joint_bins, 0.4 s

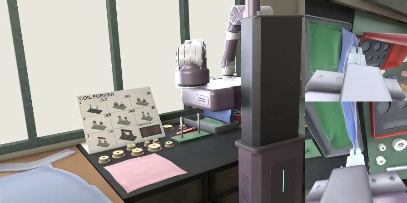R joints 11 16 50 93 1 21 -17, 388 -254 150, 0 1 -100, 7 -100 -1, 2. L joints -37 81 2 33 15 44 34, 562 -242 151, 17 -36 -92, 7 -92 38, 2. Torso joints 785. Base. Camera -828 747 460, 90 -39 -18, -41 -91 -7

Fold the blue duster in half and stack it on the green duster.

115 131 133 127 108 120 159 0 131 119 139 140 131 117 120 0 128 128 128 128
